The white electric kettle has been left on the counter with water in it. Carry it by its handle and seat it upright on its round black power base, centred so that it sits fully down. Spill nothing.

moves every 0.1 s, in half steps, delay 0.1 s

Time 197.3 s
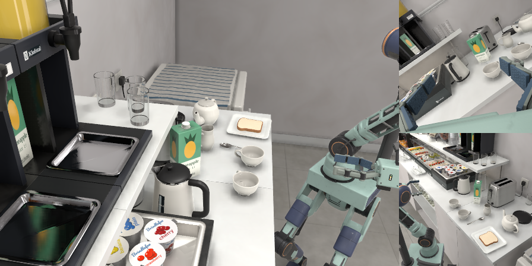C530 R614655476407507537538528588138e701625532

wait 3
R500502500e502494498
Re503488495
Re505486493
Re505484493
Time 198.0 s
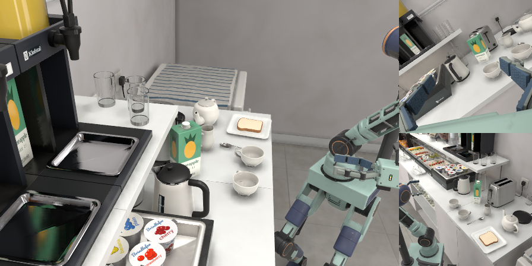C530 R614655477407507537537528588138e702623532

Re505482491
Re505480491
Re507478489
Re507476489
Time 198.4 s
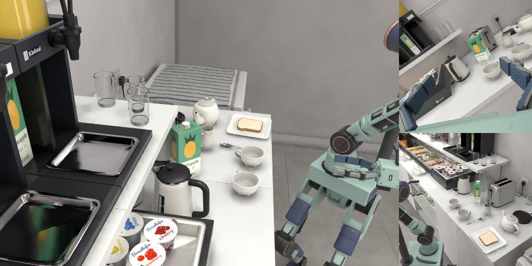C530 R614655477407507537537528588138e703618529

R500500498e506476487
Re508476485
Re508474485
Re508474487
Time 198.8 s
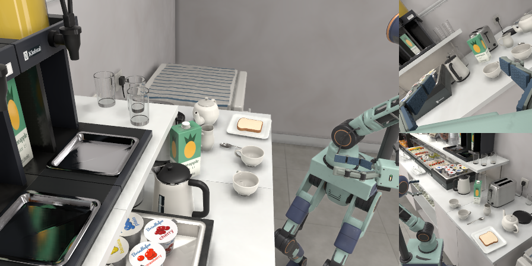C530 R614655476407507537538528588138e705614527

Re508474487
Re506476485
Re506476485
Re506476485
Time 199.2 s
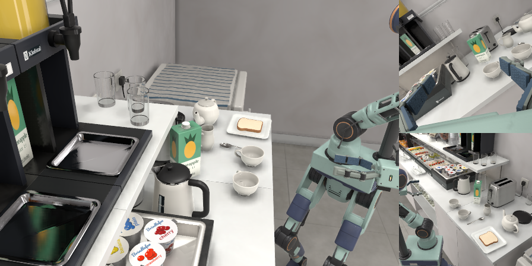C530 R614655477407507537538528588138e706609523

Re506478485
Re506478485
R502500498e506478485
Re506478485
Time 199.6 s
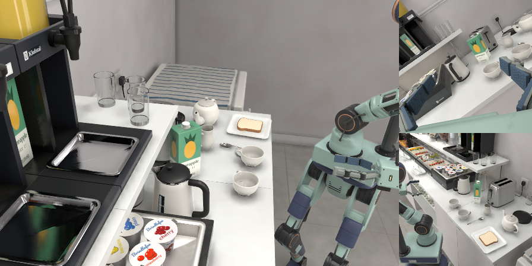C530 R614655477408507537538528588138e708603519

Re506480485
Re506480485
Re506480485
Re504482487
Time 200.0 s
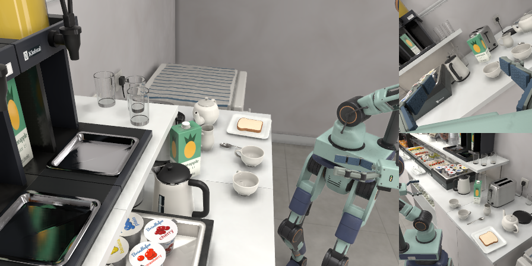C530 R614655476408507537538528588138e709600516

R500498500e503488492
Re503490495
Re501492496
hold
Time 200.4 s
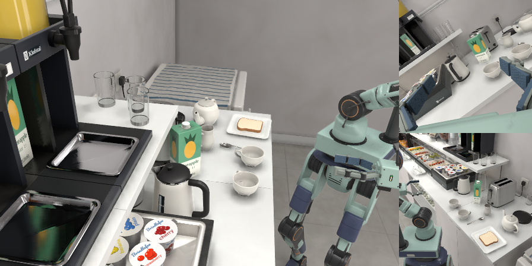C530 R614655477408507537538528588138e710597514

Re500494498
hold
hold
hold
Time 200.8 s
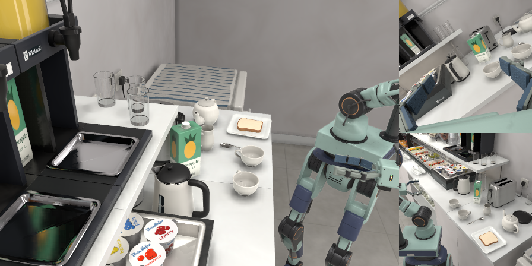C530 R614655477408507537538528588138e710596513

hold
R483494496500500500494
R463492493500498500484
R440488490502496498500
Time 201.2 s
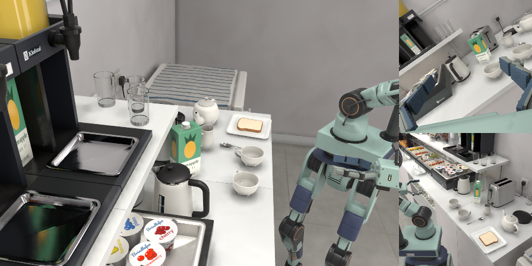C530 R611654476407507537538528588135e710596513

R428484490503492495483
R430486491505484489500
R441488494508476485491
R447490495510470483500
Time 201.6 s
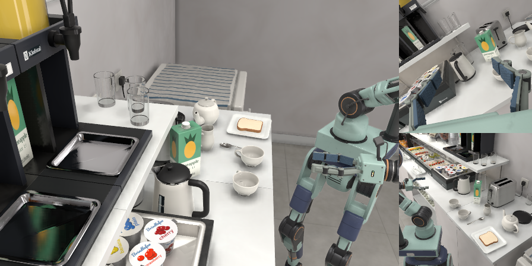C530 R597652474405512530532524592112e703593512

R447494495510468483492
R447494497512470482500
R449494497512470482492
R449494499510470483500e467454543
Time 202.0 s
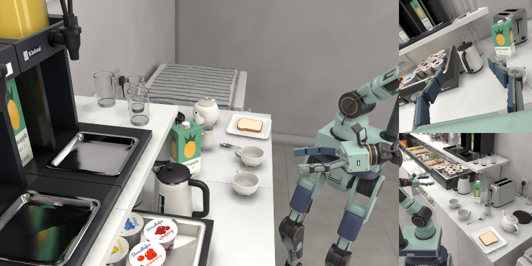C530 R585650473403523509512513598099e697581520

R448496501510472485492
R448496503512472484500
R448498505512470484492
R448496507510470485500
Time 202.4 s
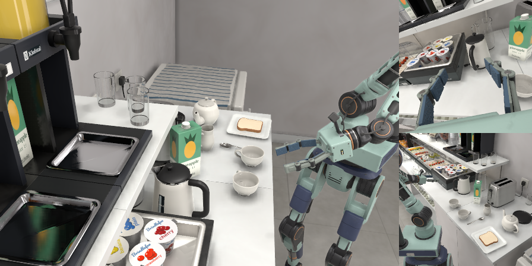C530 R572649473408537488488503599081e686570532

R447498509510470485492
R449500509512470484500
R449500513512470484492
R448500515510470485500
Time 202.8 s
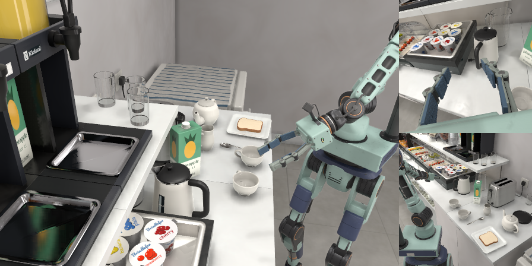C530 R562649475416548473469498595071e677565538

R450502517510472486492
R456504516511474488500
R464504515509476489500
R466504517509478489492
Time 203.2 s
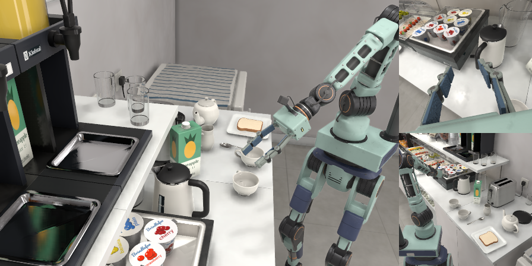C530 R552650479429559462449495586059e666562545

R466502519509480491500
R466504519507480491500
R465504521507478491493
R457506524509474489500
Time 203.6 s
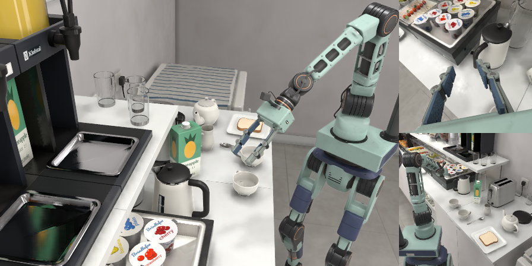C530 R545651482441566454436495576050e654561551

R453510525510470486496
R449514525510470486500
R451516523510470486500
R452516521510468486500
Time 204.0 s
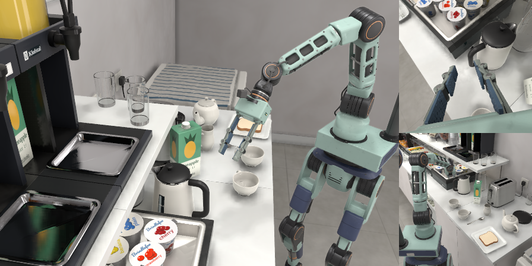C530 R534654488459575448420497560042e643564548

R454522516508470487500
R457526512509472489500
R464530505507474491500
R479532493503482494500
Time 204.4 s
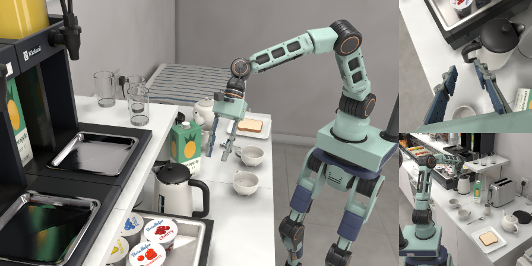C530 R524658491479582447408502540042e625574542

R488528487501490496500
R497514490
hold
hold
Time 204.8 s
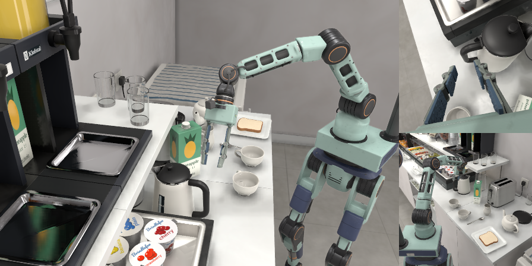C530 R522663489485583446406505533042e617581540

R500500500
R497506496
R496520488
R497538478
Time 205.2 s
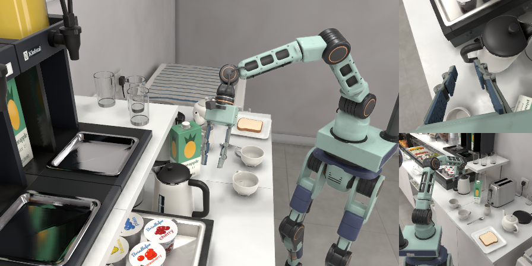C530 R522664489485583446406504533042e617581540

R496554468
R493562463
R490564459
R489560461
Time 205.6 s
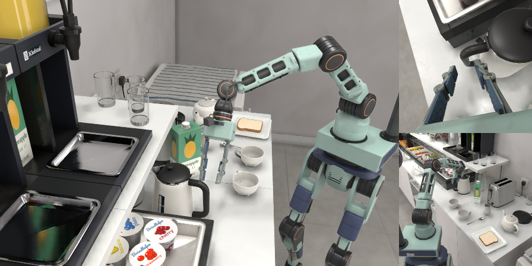C530 R521676482485583446406505533042e613586536

R489552467
R492542473
R495534476
R493526481
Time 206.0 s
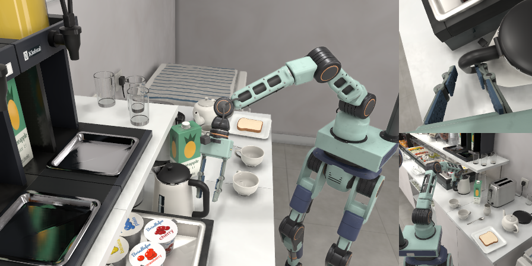C530 R519688474485583446406505533042e608595530

R496522486
R497516490
hold
hold
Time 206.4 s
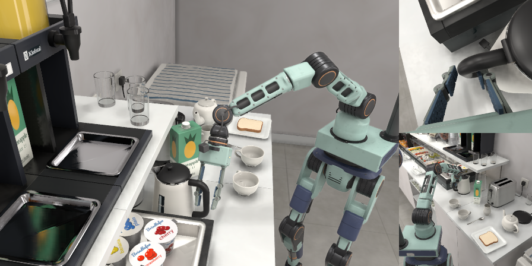C530 R518691471485583446406505534042e607598529

R500500502500500500460
R500500500500500500460
R500500500500500500460
R500500500500500500465
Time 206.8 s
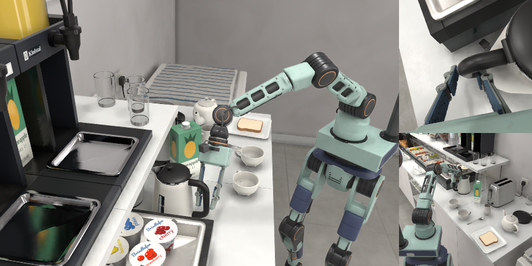C530 R518691472485583446406505534029e607598529

hold
hold
hold
hold
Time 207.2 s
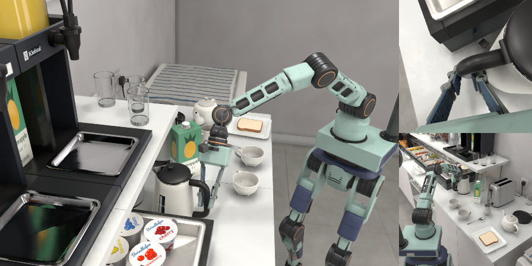C530 R518692472486583446406506534021e607598529

R500492500501500506500
R500486500503500510500
R498474500503500510500
R496462501
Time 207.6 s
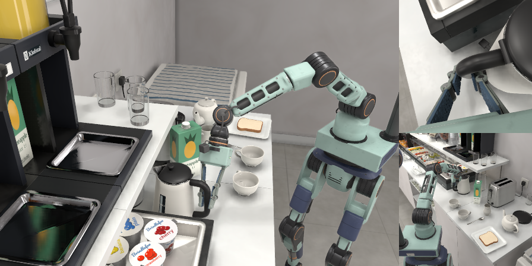C530 R518691472485583447406504534020e607597529

R498460500
R500460500501498510500
R502470500
R501484504503500508500
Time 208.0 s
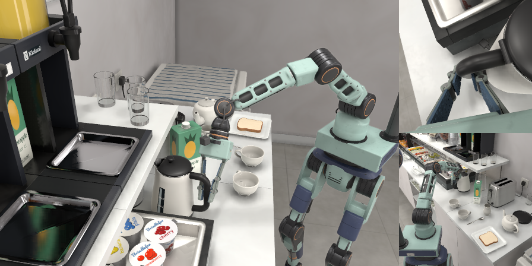C530 R518684471483583446406502533020e609595530

R500496502
hold
hold
R501494504501500508500
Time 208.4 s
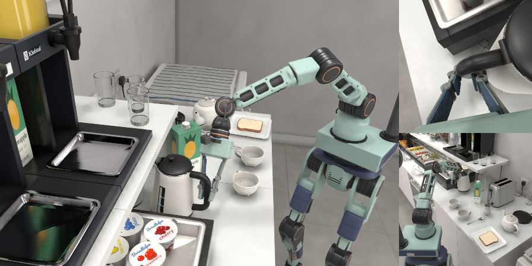C530 R518684472483583447406502533020e610594530

R509488505
R525476507
R544464512503500504500
R561454518502500502500
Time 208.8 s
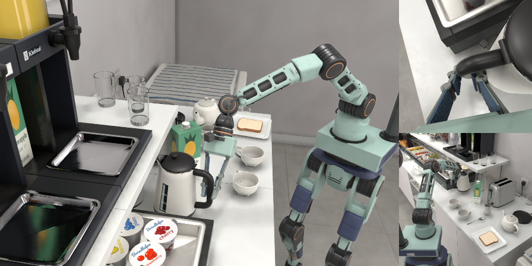C530 R521681473482583447406501533020e612591530

R574446522500500502500
R583440529500500502500
R584440541500502500500
R580444556500506498500
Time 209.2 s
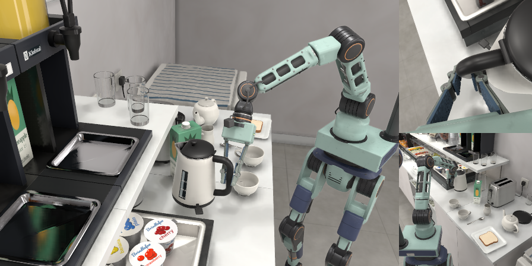C530 R538670478483583447406503535020e625578535

R572450571500508500500
R566460582500510502500
R560466589501514504500
R559466593501516504500
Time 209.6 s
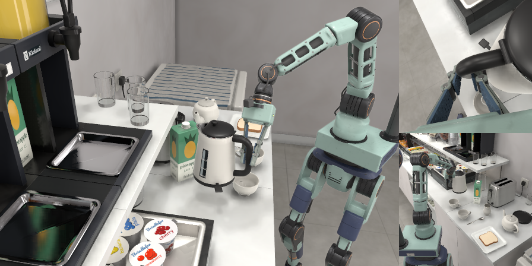C530 R553661493480583447410506543020e641565549

R555466593503516504500
R551468594503514504500
R543468597502514502500
R538468602502516502500
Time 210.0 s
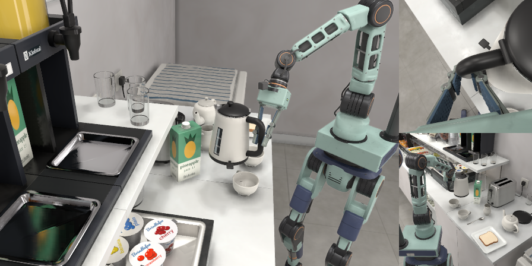C530 R566654516473583450417506555020e661557574

R524468606503516504500
R515470607503516506500
R499472611503516504500
R489476609503516504500
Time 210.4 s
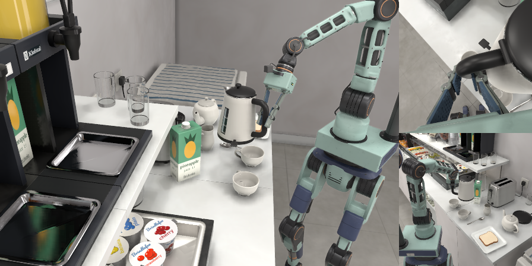C530 R570648539467582454425507566020e673558589

R472476609505516503500
R460478606505516505500
R449482602505516505500
R440486595506516503500
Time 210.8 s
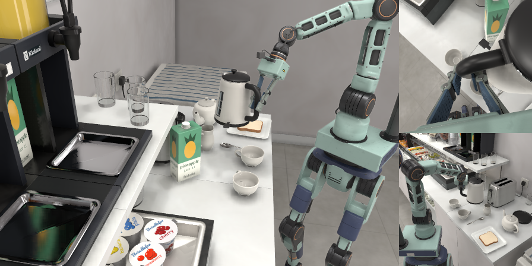C530 R563644559462582457432507573020e674558590

R431488588506518503500
R425490585507518505500
R422492579507516505500
R415494576508518503500
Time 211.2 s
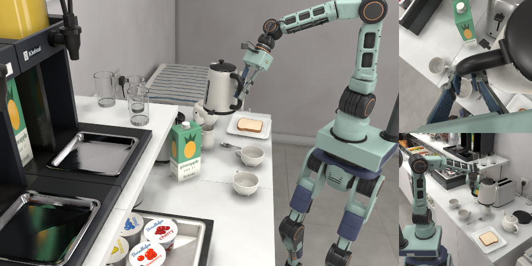C530 R548642577457581461441508580020e659557577

R412496568508518503500
R410492565507516505500
R412490562507516505500
R410490563507516505500
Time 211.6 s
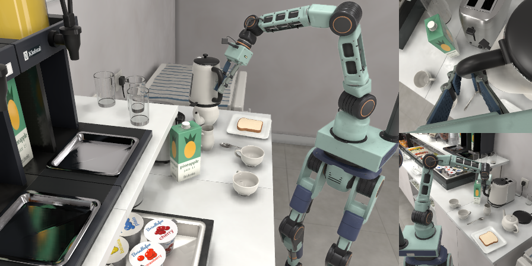C530 R528642592454582466450508586020e633564565

R409490561507516507500
R408488563507516507500
R409490561507516505500
R409496561507516505500
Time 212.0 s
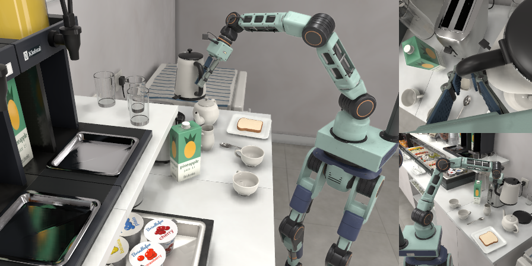C530 R508642606451582472460508592020e613575569

R411506559507514507500
R417522556505514507500
R424542551505514507500
R435560543507510505500
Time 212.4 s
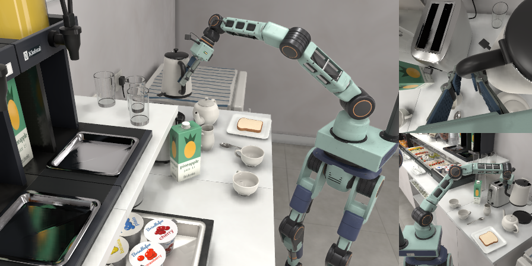C530 R488650621448582477471508595020e594595583

R452574531507508505500
R469584522
R484584512506504503500
R493574505
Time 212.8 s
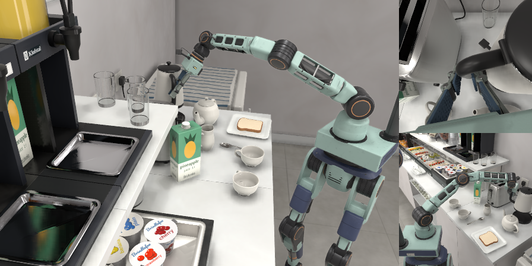C530 R480668626446581478474508596020e589604587

R496554501
R500538498
R500518500
hold
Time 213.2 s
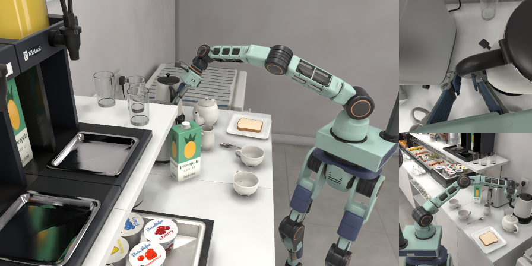C530 R479681626446582479475508596020e586610587

R502494502
hold
R500494502508500501500
R500492500
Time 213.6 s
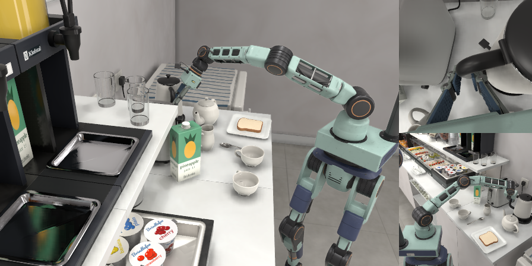C530 R479682626446582480475507597020e586610586

hold
R503498504506500501500
R501508508508500499500
R499516508510500499500
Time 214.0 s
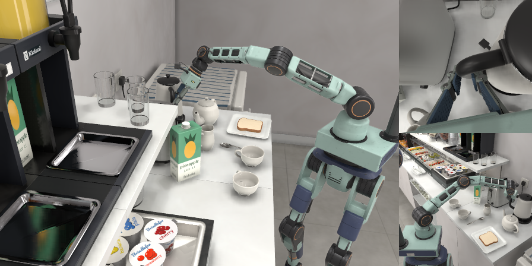C530 R480683627447583481475506597020e585611587

R499514504
R500510502
R502508502
R502508502
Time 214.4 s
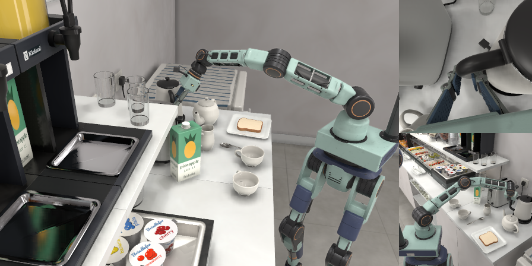C530 R479687627448583482475505597020e585613587

R502506500502500500500
R500500500
R500502500502500500500
hold
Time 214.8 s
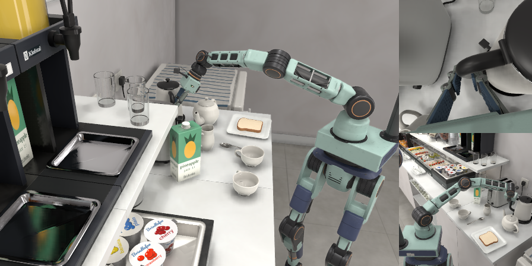C530 R479688628448583481475506597020e585614587

hold
R500506498497500496521
hold
hold
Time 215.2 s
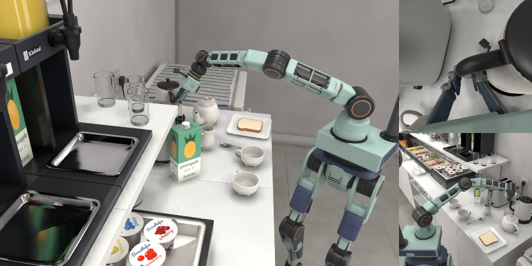C530 R479688628448583480475508597022e584614588

hold
hold
hold
R506492503
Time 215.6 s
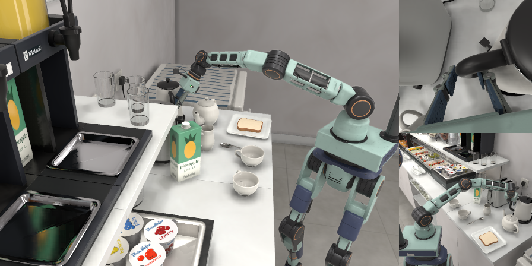C530 R479689627449584480475507597042e584615588

R515478506
R526458511
R534444514
R540434515
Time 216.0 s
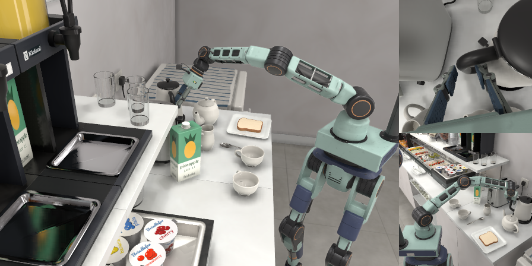C530 R484680629448583481475507597042e587608587

R545430516
R543426516
R536432515
R530442512
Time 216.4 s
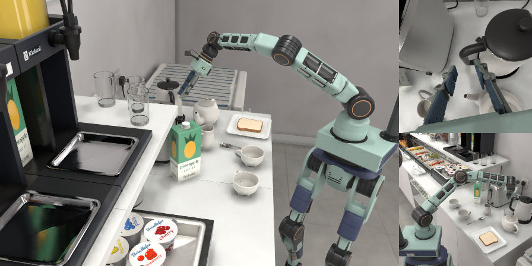C530 R492666632448583481475507597042e592599586

R523456509
R515472506
R504490501
R498498500
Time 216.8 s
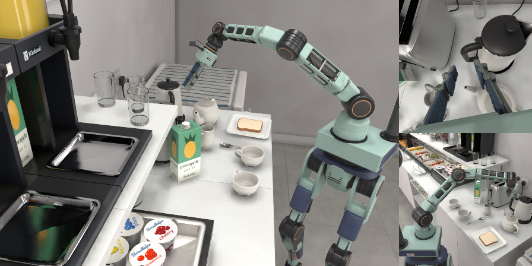C530 R497658634449584480475507597042e595594586

hold
hold
hold
hold
